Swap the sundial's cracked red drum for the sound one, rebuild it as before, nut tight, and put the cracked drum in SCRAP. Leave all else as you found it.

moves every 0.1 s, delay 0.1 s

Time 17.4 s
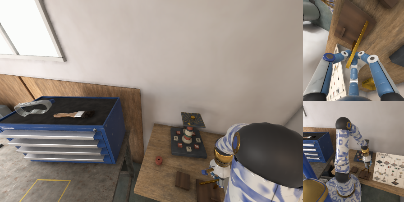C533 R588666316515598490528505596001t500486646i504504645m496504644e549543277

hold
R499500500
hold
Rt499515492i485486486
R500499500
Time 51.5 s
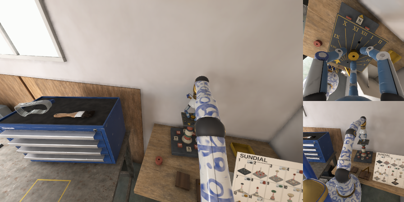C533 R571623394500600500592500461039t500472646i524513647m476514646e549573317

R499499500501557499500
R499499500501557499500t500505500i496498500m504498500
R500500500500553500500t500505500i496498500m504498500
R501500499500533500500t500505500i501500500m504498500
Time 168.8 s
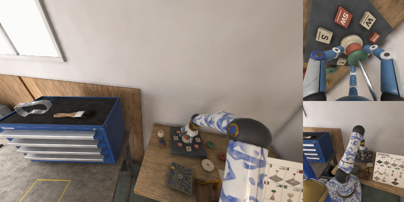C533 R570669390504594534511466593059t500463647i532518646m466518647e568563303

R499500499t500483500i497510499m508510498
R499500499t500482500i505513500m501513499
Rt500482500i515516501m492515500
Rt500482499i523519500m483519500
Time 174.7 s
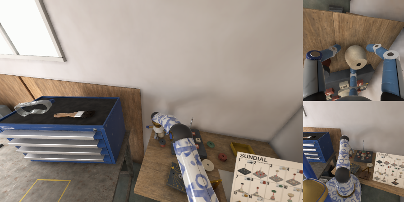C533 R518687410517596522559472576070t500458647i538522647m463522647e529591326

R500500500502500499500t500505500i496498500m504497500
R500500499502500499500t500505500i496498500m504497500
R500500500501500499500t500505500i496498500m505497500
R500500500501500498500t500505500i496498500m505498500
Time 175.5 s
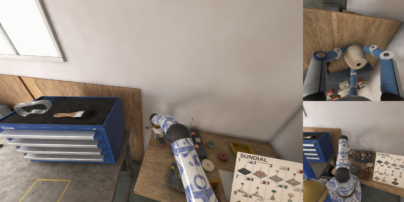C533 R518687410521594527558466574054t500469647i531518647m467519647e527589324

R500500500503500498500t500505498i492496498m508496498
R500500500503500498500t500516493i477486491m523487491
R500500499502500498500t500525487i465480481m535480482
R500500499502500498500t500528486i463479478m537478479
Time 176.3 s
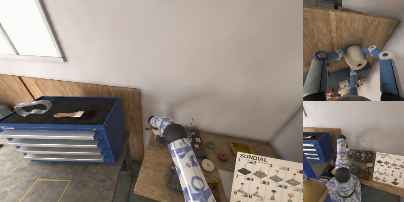C533 R518687410525591533556459572048t500474645i528516646m468518646e523588323

hold
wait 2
R500495499
R501488499
R506472498500498500500
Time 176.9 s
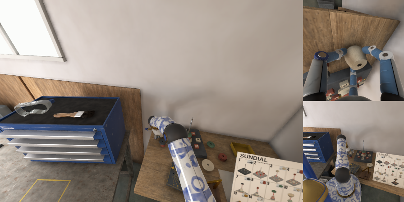C533 R518686409525591533556459572047t500474645i528516646m468518646e524586322

R513457496500496500500
R519446494500493500500
R524442492499491500500
R528441491499490500500e531463476
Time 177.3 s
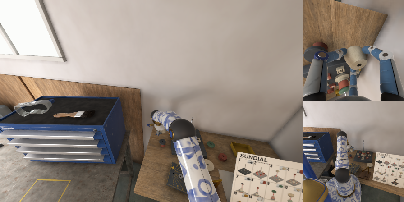C533 R524668408522591535550459576047t500474645i528516646m468518646e532572315

R530442491500489500500e532467475
R532442490500488500500
R532444490499487500500
R534445489499487500500i464482479
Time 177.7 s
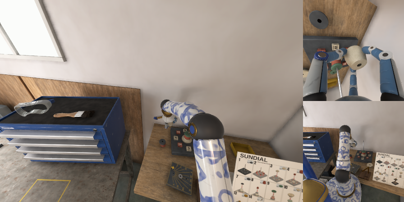C533 R536643404516591538537458583047t500474645i528516646m468518646e544558303

R537446489499487500500
R540448488499488500500
R543452488500489500500
R547460486500491500500
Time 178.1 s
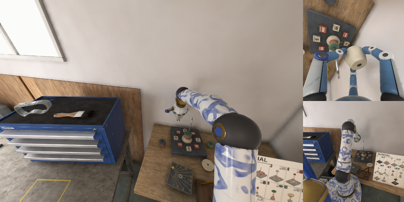C533 R552621399509591540520459589047t500474645i528516646m468517646e554551292

R548469485500492500500
R540484488499494500500
R527496492500497500500
R513501497
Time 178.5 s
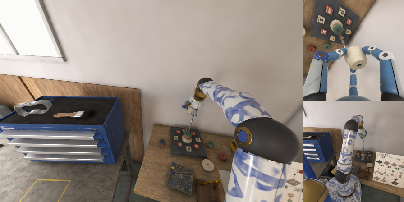C533 R570610394504591541511459590047t500474645i528516646m468517646e560549287

R504500498
hold
R500500500
hold
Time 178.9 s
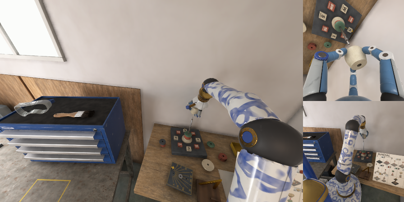C533 R572611393504591541511459590047t500474645i528516646m468517646e561549286

hold
hold
R497507497498499500500
R494514495497499500500
R495517497
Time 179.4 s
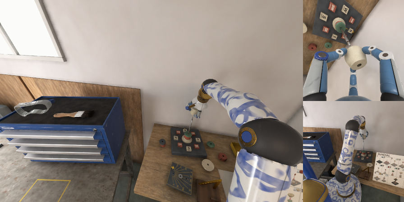C533 R571614392504592539510461591047t500474645i528516646m468517646e561549287

R498515499499500500500
R499516499
R500515500t500525488m538480479
R500516500
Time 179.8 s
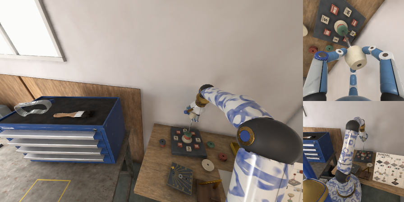C533 R570622392504592538510462592047t500474645i528516646m468517646e561550288

R500518500
R500531501
R500540502e508507509
R500550502
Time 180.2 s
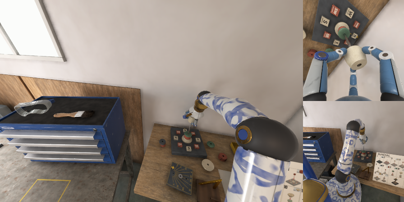C533 R570634392504592538510462592047t500474645i528516646m468517646e563552291

R500558502
R499554502
R499545502
R500530502
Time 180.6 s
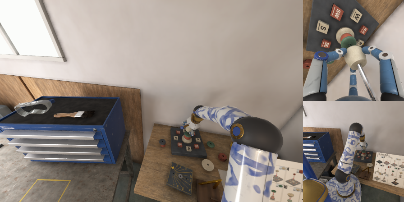C532 R570657392504592538510461592047t500473645i528516646m468517646e565557298

R500519502t500519492i472486486m530485486
R500509502t500507498i490495497m511494497
Rt500499500i501500500m499500500
Rt500498500i501500500m499500500
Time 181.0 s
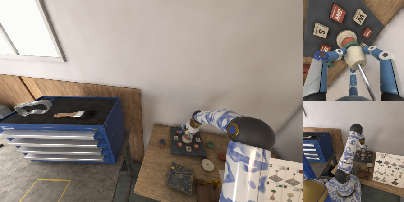C532 R570660392504592539510461591050t500472645i529517646m466518646e565559300

Rt500498500i502500500m499501500
Rt500498500i502501500m499501500
Rt500493500i505503500m497503500
Rt500484500i509506500m491507500
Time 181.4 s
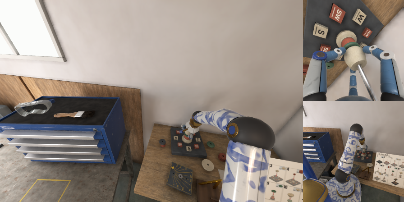C533 R570660393504592539510460591056t500468646i531518646m464519646e565559299

Rt500482501i511507500m489508500
Rt500488501m493505500
Rm498501500
Rm502499500
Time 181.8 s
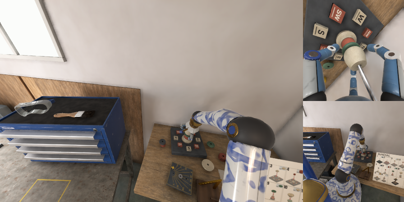C533 R570661393504592539510460591083t500452647i542524646m455525646e565559299

Rt500499500
R501500500
hold
R500501499
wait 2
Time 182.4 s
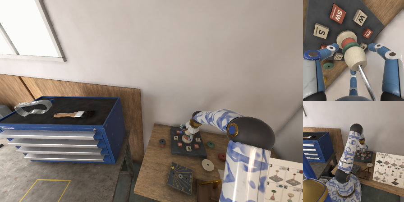C533 R570661392504592539510461591082t500451647i542524646m457525646e565559299

hold
hold
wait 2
R500495498
R500490496
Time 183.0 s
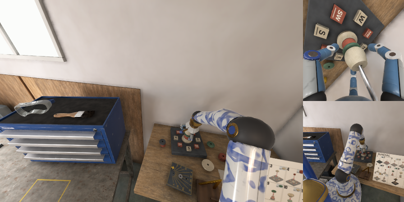C533 R570660392504592539510461592082t500451647i542524646m457525646e565558299

R500484493
R500482490t500503500i498499500m503499500
R498487481500502500500t500504500i495497500m505497500
R494494472499506500500t500512499i485491498m515491498
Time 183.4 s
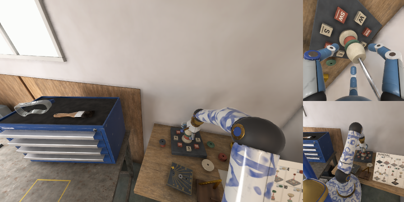C533 R569654387505592539511461591078t500453647i541524646m459524646e563554293

R482502465499511500500t500503500i497498500m503498500
R468509465499516500500t500498500i503502500m498501500
R456514472498519500500i507504501
R450517483498522501500
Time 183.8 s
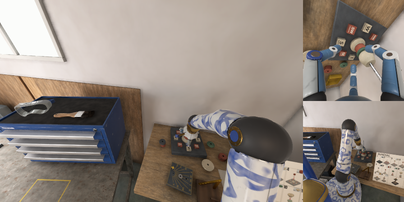C533 R557657373512593535531463588072t500455646i538522646m462522646e550548287

R447520494498523501500
R446520501499523500500
R446520509499523500500
R447519515499522501500
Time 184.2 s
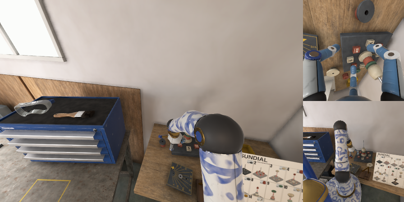C533 R535666372522594527558465573075t500454646i539523646m461522646e533553295

R452518521499518501500
R458516523500515501500
R470511519500510501500
R481507514500505501500
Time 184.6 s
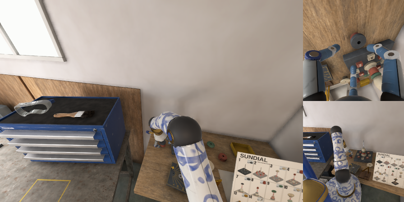C533 R518673380527594520574467558075t500454646i539523646m461522646e521564306

R492503508
R498500502501500500500
R500499500
hold
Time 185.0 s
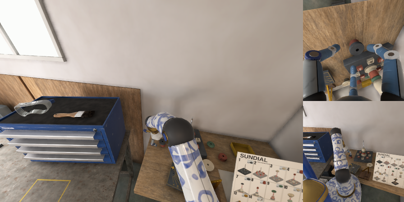C533 R515673383527594520575467557075t500454646i539523646m461523646e520566307

hold
hold
R500506500
R500514501
R501519503
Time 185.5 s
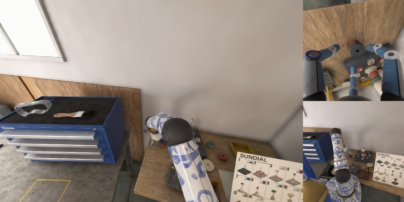C533 R515676383527594520575467557075t500454646i539523646m461523646e519568308

R503520504e501511510
R505519504
R505515503
R502508502
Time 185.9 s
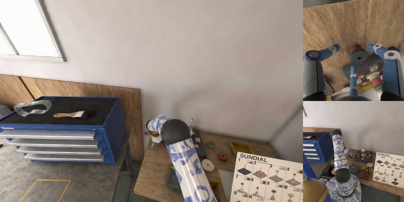C533 R517684384527594520575467557075t500454646i539523646m461523646e519573312

hold
hold
Rt500503500i498499500m502499500
Rt500508500i493496500m507496500
Rt500512500i490494500m510494500
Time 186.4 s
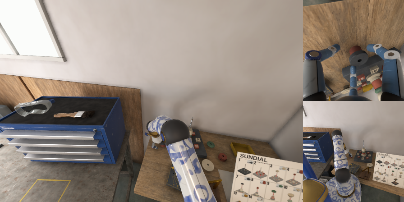C533 R517685385527594520575467557071t500457647i538522646m462522646e519573313

Rt500508500i493496500m507496500
Rt500504499i495497499m505497499
Rt500505498i491495497m509495497
Rt500510497i485492495m515492495
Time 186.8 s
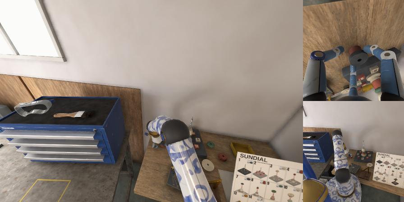C533 R517685385527594520575467557055t500466646i532517646m468517646e519573313

Ri484492495m515492495
Ri485494496m515494496
hold
Ri486497496
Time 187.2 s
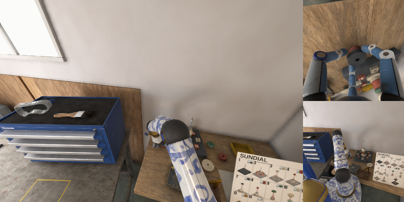C533 R517685385527594520575467557045t500474643i531512645m469512645e519573313

Rm514498497
Rt500499500i487498497m513498497
hold
Rt500498500i488499497m512499497
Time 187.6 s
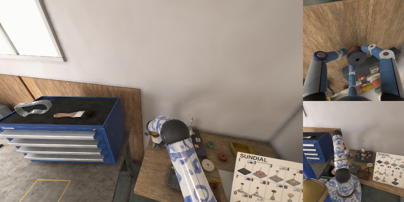C533 R517685385527594520575467557046t500474643i531512645m469512645e519573313

Rt500499500i487498497m513498497
Rt500501500i486498496m514498496
Ri486497496
Rm514497496
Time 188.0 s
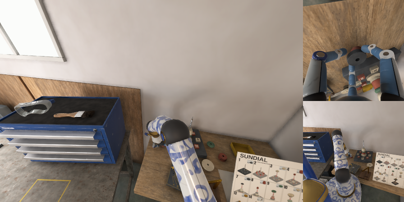C533 R517685385527594520575467557046t500474643i531512645m469512645e519573313

hold
R500501500m514498496
Ri487498497m513498497
Rt500499500
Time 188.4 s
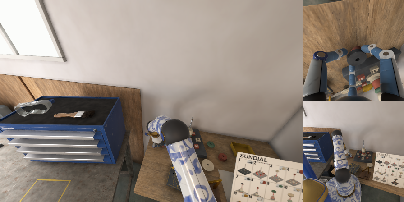C533 R517685385527594520575467557045t500474643i531512645m469512645e519573313

hold
Rm512499497
Rm513498497
R500498500t500501500i486497496m514497496
R500494500
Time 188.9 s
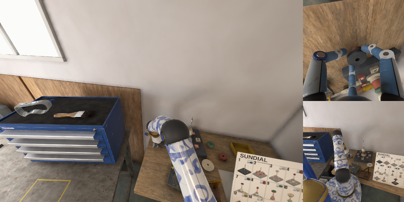C533 R517685385527594520575467557046t500473644i531512645m469512645e519573313

R503484499500499500500
R510468496500496500500
R517455494500492500500i486498497m513498497
R524449493500489500500t500499500i487499497m513499497
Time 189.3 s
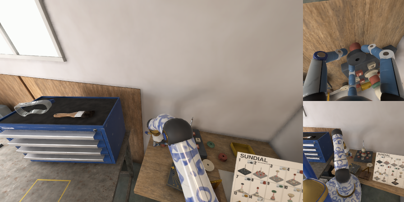C533 R520675384526594521572466560045t500474643i531512645m469512645e524565307

R529447493500487500500i488499497m512499497
R532447493500484500500t500498500
R533447493500483500500t500499500
R535448495500482499500t500501500i486498496m514498496
